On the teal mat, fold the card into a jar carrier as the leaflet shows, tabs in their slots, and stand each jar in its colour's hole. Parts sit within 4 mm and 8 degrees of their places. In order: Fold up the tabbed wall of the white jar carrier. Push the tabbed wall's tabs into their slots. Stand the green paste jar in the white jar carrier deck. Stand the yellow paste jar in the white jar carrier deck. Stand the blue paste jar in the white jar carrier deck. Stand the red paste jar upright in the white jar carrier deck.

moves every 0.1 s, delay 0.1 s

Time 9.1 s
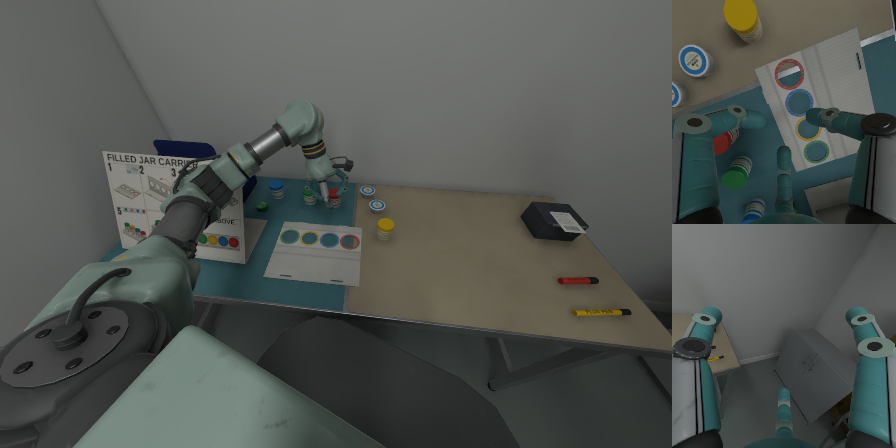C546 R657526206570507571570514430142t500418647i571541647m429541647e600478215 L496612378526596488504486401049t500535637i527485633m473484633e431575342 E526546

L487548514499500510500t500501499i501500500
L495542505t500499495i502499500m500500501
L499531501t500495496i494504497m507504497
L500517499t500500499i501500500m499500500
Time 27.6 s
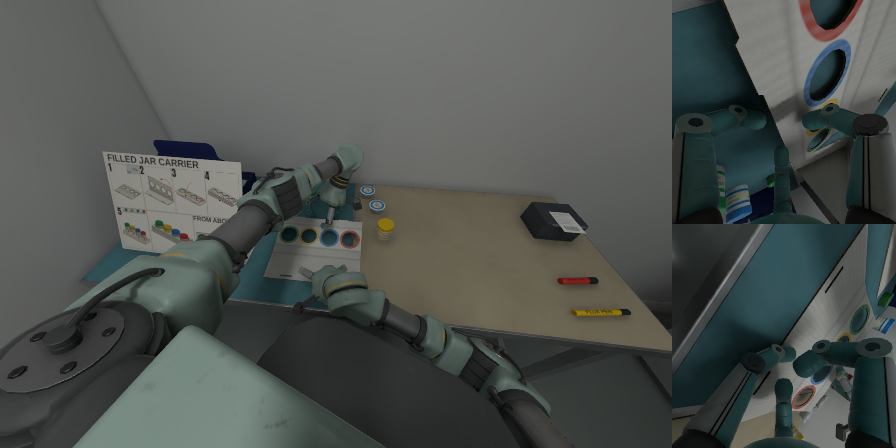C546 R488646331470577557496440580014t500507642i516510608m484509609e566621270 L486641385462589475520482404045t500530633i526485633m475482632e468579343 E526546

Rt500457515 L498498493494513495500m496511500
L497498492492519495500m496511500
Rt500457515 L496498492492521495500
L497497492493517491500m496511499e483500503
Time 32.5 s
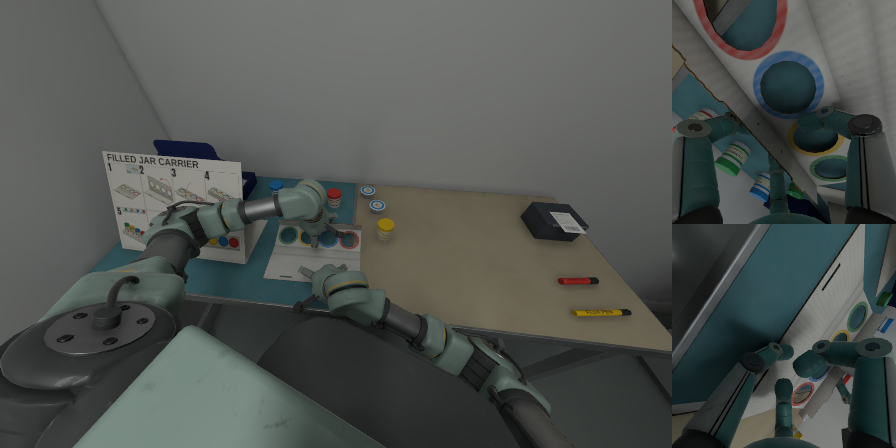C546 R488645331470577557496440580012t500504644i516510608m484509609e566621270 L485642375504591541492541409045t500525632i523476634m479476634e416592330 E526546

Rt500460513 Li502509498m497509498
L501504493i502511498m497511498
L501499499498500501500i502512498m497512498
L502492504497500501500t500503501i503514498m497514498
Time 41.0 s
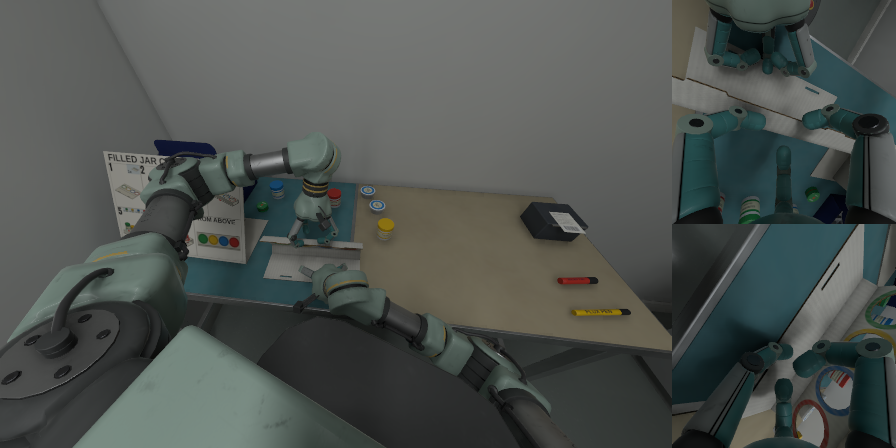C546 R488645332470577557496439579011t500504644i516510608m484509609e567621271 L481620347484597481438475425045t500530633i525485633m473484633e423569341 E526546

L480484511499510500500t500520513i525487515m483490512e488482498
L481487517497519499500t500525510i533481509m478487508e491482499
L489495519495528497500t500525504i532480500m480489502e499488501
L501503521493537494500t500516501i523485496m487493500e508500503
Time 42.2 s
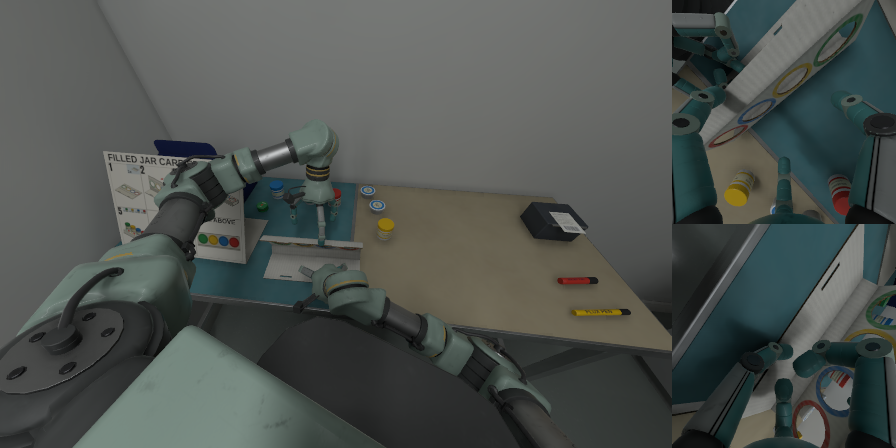C546 R488645332470577557496439579011t500504644i516510608m484509609e567621271 L486620362494598479406501535122t500566647i565462645m443468646e428573342 E526546

L507501500i493505502e505506500
Li493506502
Li493506502
Li493506501
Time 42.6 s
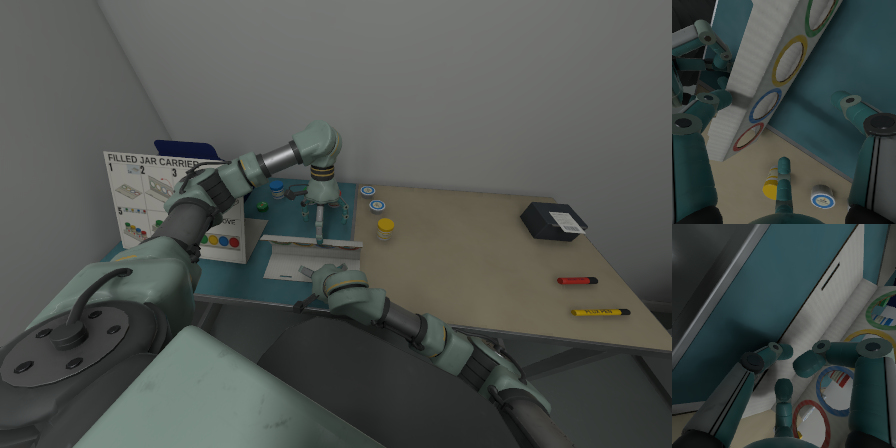C546 R488645332470577557496439579011t500504644i516510608m484509609e567621271 L490621362498598479418511556118t500566647i560464646m443468646e431576342 E526546

Li493506501
Li493507501
Li494506502
Li494506502
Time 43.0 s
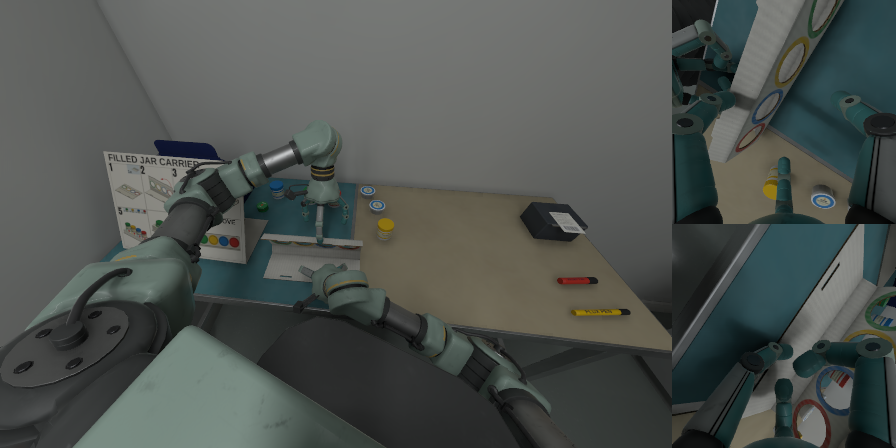C546 R488645332470577557496439579011t500504644i516510608m484509609e567621271 L490621362498598478418511556116t500566647i557466646m443468646e431576342 E526546

hold
hold
hold
L499500501i496506501
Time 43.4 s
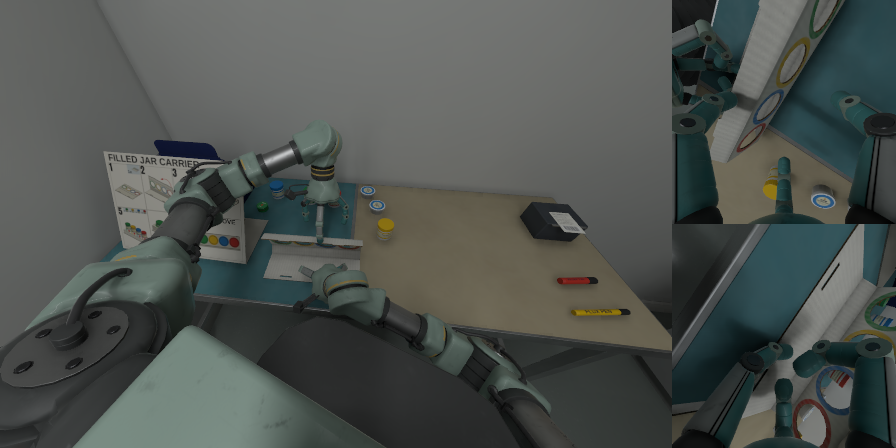C546 R488645332470577557496439579011t500504644i516510608m484509609e567621271 L490621362498598478418511556115t500566647i556467647m443468646e431576342 E526546

L500499505501500500500
L500498510
L501498513
L500499512
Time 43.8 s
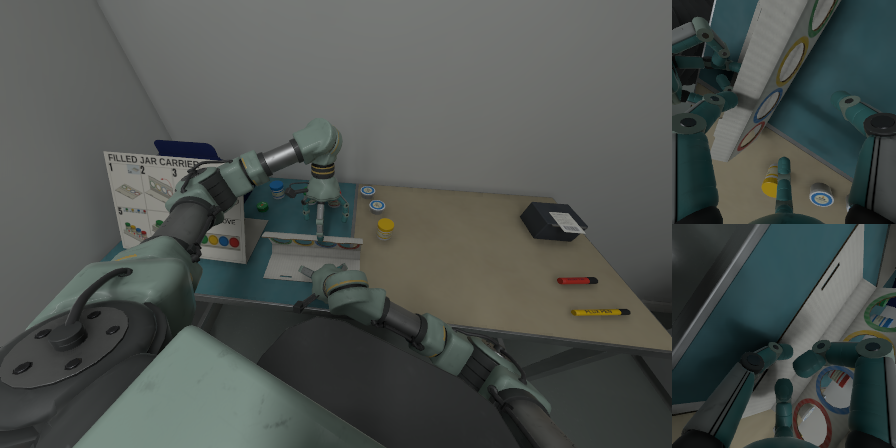C546 R488645332470577557496439579011t500504644i516510608m484509609e567621271 L491620364498598478418511556115t500566647i556468647m443468646e431576343 E526546

L500502507i497505501
L499504502
L499505499i497504501
hold
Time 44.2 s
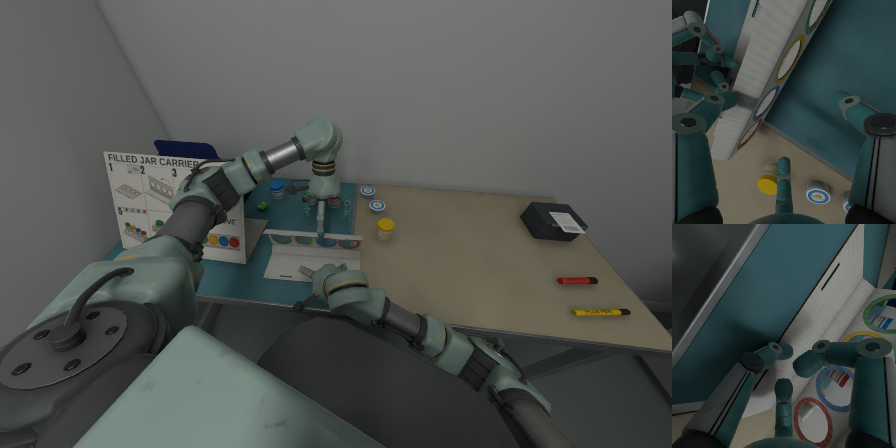C546 R488645332470577557496439579011t500504644i516510608m484509609e567621271 L491620366499598478418511556115t500566647i557468647m443468646e433576343 E526546

hold
hold
L499500506
L499498512
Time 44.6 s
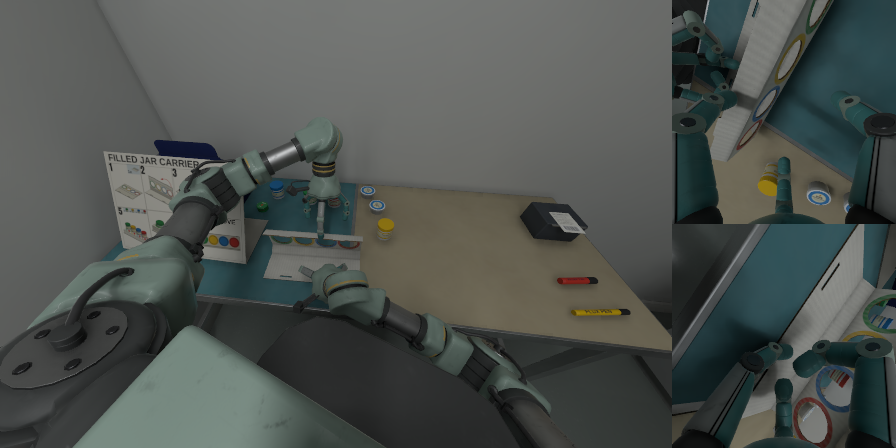C546 R488645332470577557496439579011t500504644i516510608m484509609e567621271 L491621366499598478418511556115t500566647i557468647m443468646e433576343 E526546

L500497516i496504501
L500498514
L500501508e503497501
L499504501e498498500
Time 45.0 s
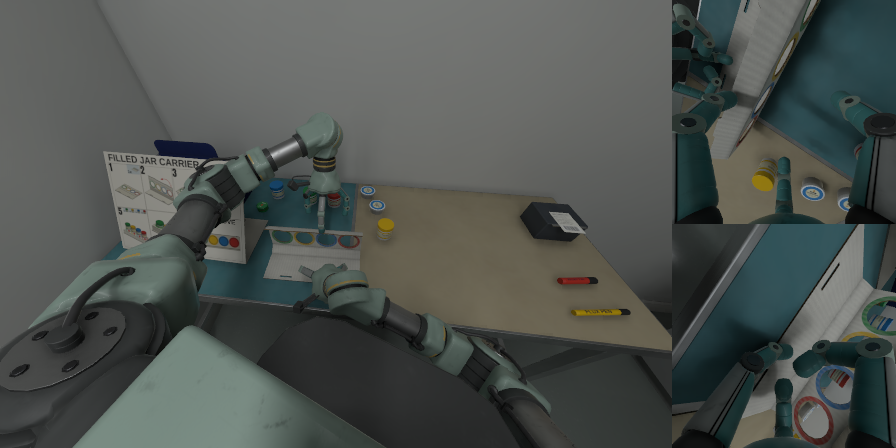C546 R488645332470577557496439579011t500504644i516510608m484509609e567621271 L491620371498598478418511556115t500566647i557467647m443468646e436575344 E526546

hold
hold
hold
hold
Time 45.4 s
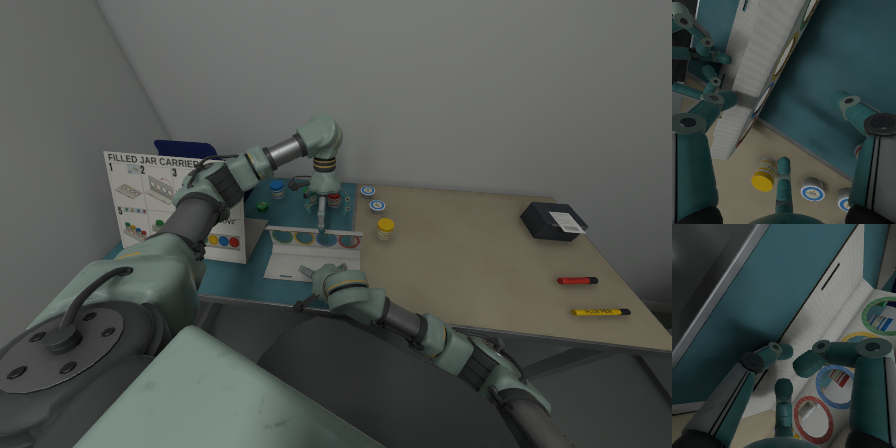C546 R488645332470577557496439579011t500504644i516510608m484509609e567621271 L491620371499598478418512556115t500566647i557467647m443468646e435574344 E526546

L499497503
L499492505i496503501
L499488507
L499487506
L500490504
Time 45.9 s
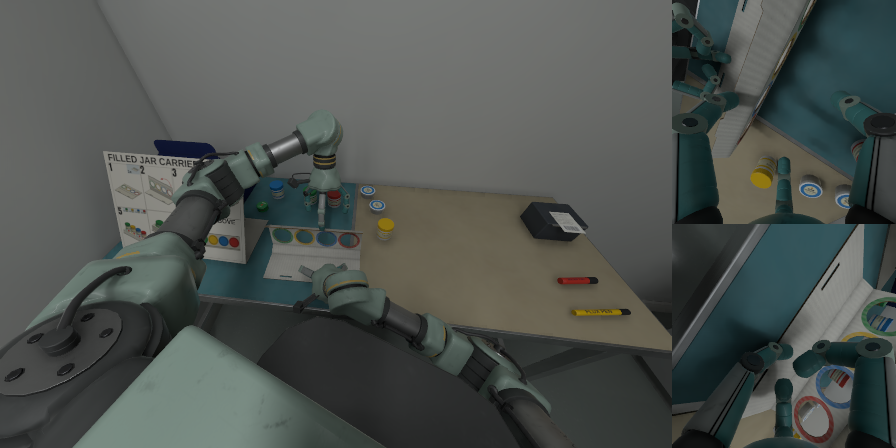C546 R488645332470577557496439579011t500504644i516510608m484509609e567621271 L491618372498598478418511556113t500566647i554469647m443468646e436572344 E526546

Li501500500
Li503498499
Li503497499
hold
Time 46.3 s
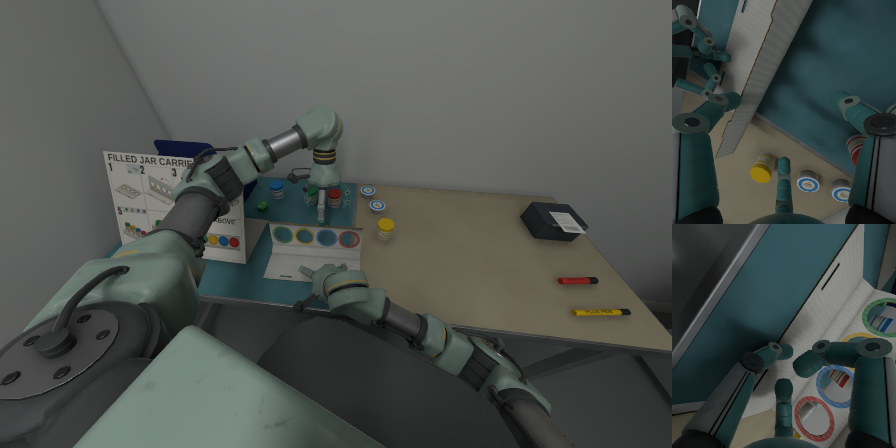C546 R488645332470577557496439579011t500504644i516510608m484509609e567621271 L491616373498598479418511556113t500566647i554470647m443468646e436570345 E526546

hold
hold
L500498505498500500500
L501499511496500500500
L501502515495500501500
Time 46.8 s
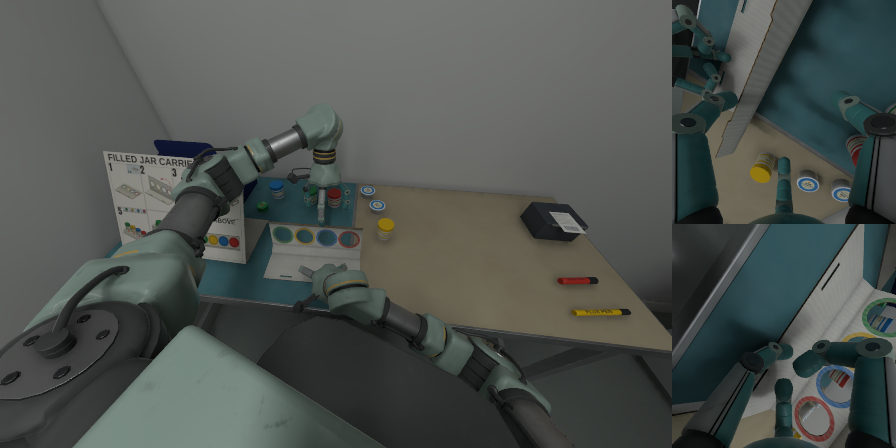C546 R488645332470577557496439579011t500504644i516510608m484509609e567621271 L491616373498598479418511556115t500566647i556467647m443468646e437570345 E526546

L502507514495500501500
L501512510496500501500
L501514505496500500500e512502501
L500512499
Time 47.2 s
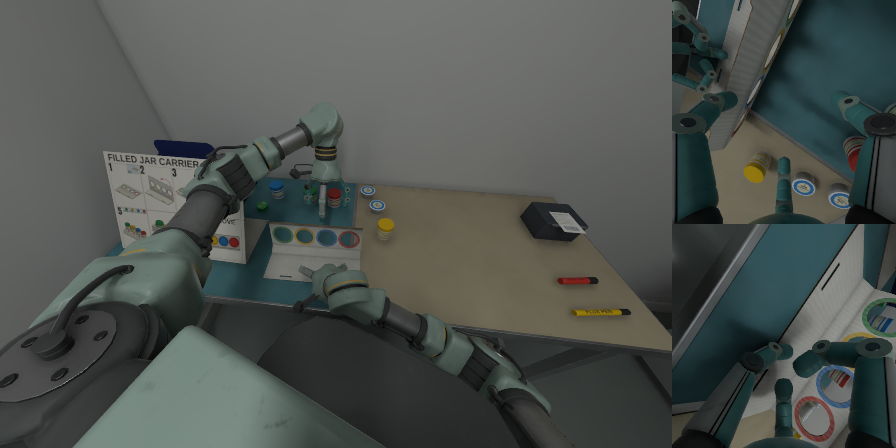C546 R488645332470577557496439579011t500504644i516510608m484509609e567621271 L491617378497596473418513556115t500566647i556467647m443468646e443570346 E526546

L499507495
L499501491502500500500
L499498487
L499497482503500500500
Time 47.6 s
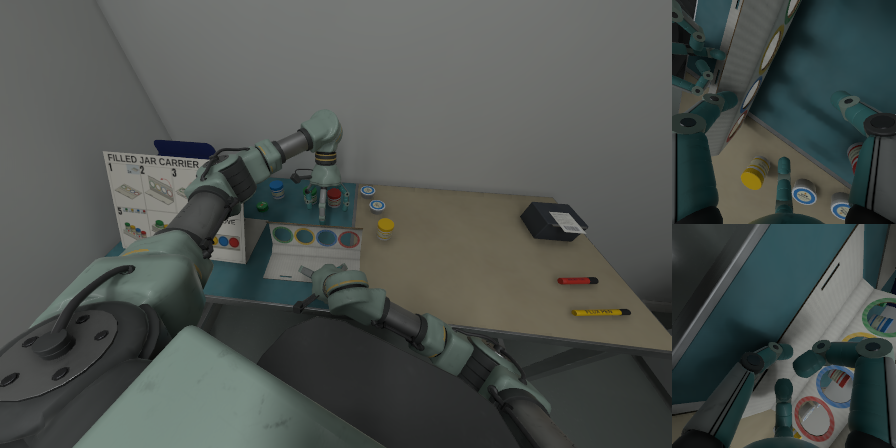C546 R488645332470577557496439579011t500504644i516510608m484509609e567621271 L491621377497596471418515555115t500566647i556467647m443468646e442571345 E526546

L498499479503500500500i501500500
L498501476503500499500
L497503476503500499500
L498504476504500499500
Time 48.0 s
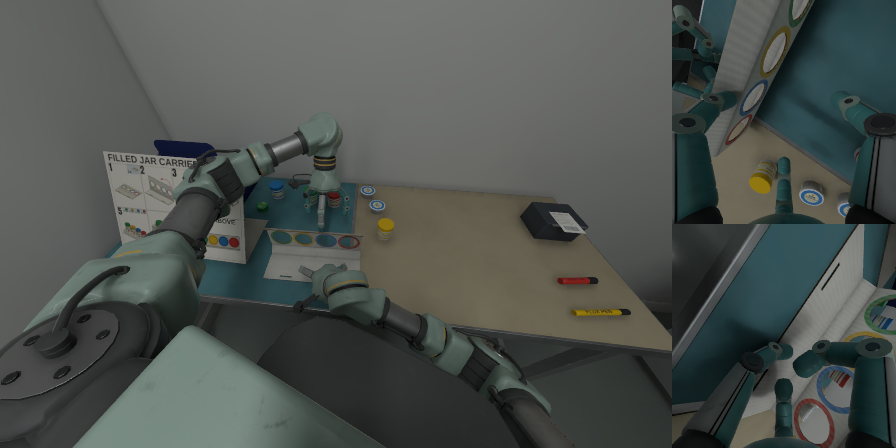C546 R488645332470577557496439579011t500504644i516510608m484509609e567621271 L491621370498597475418513556116t500566647i557467646m443468646e436571344 E526546

L498505478504500500500
L499504485
L499503492i498501501
L500501498
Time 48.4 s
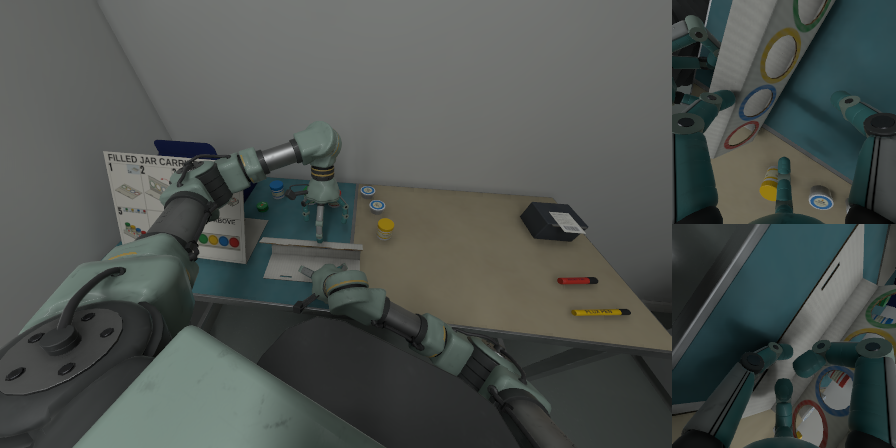C546 R488645332470577557496439579011t500504644i516510608m484509609e567621271 L490622363498598479418511556117t500566647i559466646m443468646e430573343 E526546

Li497501501
Li497502501
R502513499 L500501499i496502501
R503504499497499499500 L500504493499500500500
R504494497496499499500 L499509486498500500500i496502501
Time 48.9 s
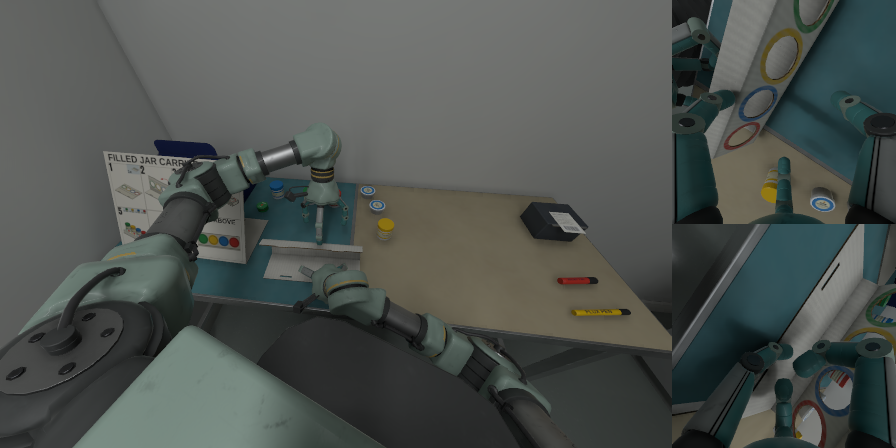C546 R488645332470577557496439579011t500504644i516510608m484509609e567621271 L490622362498598478418511556117t500566647i559466646m443468646e430573343 E526546

R507492485496503501500 L499512482496500500500i495503501
R511495471497509504500t500465510 L499513481496500501500
R513499462498513507500t500468507 L499514482496500501500
R514500464499515507500t500482504e504522472 L499514484496500501500
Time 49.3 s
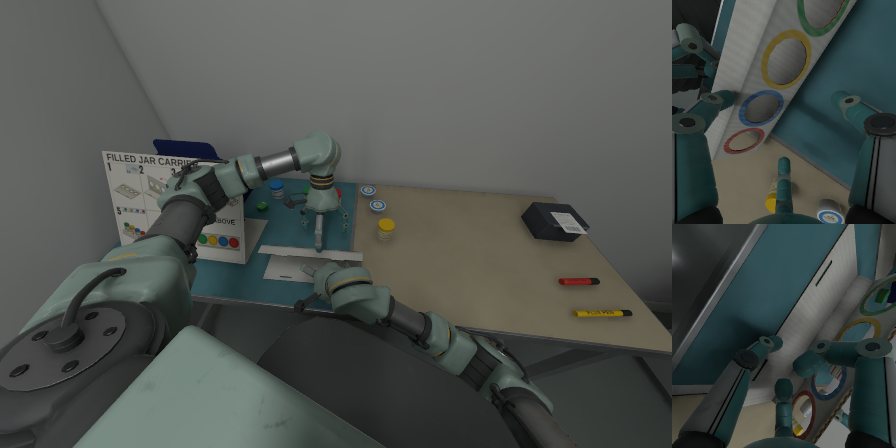C546 R490641328471578556500442581018t500486653i516510608m484509609e568621269 L490626356498596474418514556116t500566647i558466647m443468646e428575340 E526546

R513501474499516507500t500483503e501519476 L499516486496500500500i495503500e500516496
R512502485499516507500t500486502 L499516487496500500500i495502500
R511502493499516508500t500489502 L499516488499500500500
R511502497499515507500t500492501 L500513489502500500500i496502501
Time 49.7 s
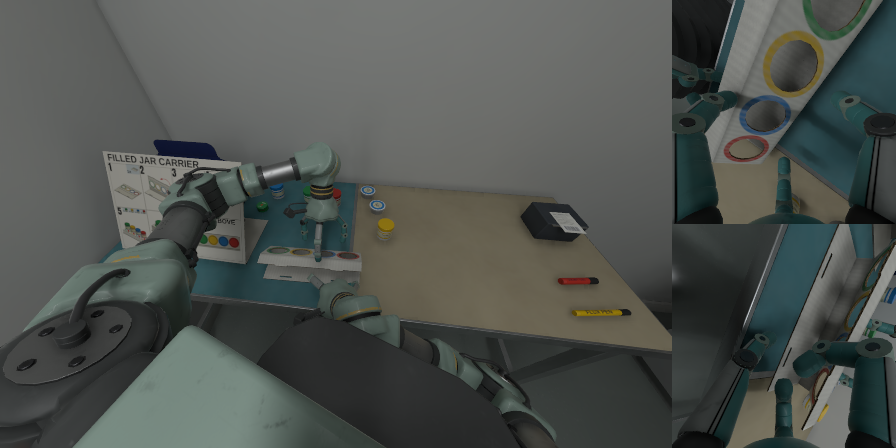C546 R494640319473575560518442580022t500481655i516510608m484509609e568628261 L489630352498595469418516555115t500566647i557468646m443468646e427579340 E526546

R511502499499514506500t500499500 L500509492
R510502500500511504500t500502499
R507501500500507502500t500504499
Rt500506499
